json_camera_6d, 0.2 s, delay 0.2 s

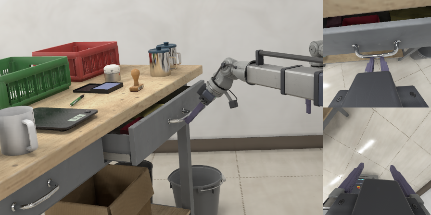R 618 4 1792, 7 96 26, 93 -16 33, 80. L 99 40 1582, -54 70 47, 40 -27 87, 17. Camera 1255, -7 -96 -27
{"right": {"position": [0.618, 0.004, 1.792], "rotation": [-0.360, -0.222, 0.906, 0.930, -0.161, 0.330], "gripper": 0.080}, "left": {"position": [0.099, 0.040, 1.582], "rotation": [-0.736, -0.663, 0.135, 0.403, -0.270, 0.874], "gripper": 0.017}}

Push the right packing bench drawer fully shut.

{"right": {"position": [0.618, 0.004, 1.791], "rotation": [-0.360, -0.223, 0.906, 0.930, -0.161, 0.330], "gripper": 0.080}, "left": {"position": [0.038, 0.036, 1.610], "rotation": [-0.732, -0.668, 0.135, 0.406, -0.268, 0.874], "gripper": 0.017}}
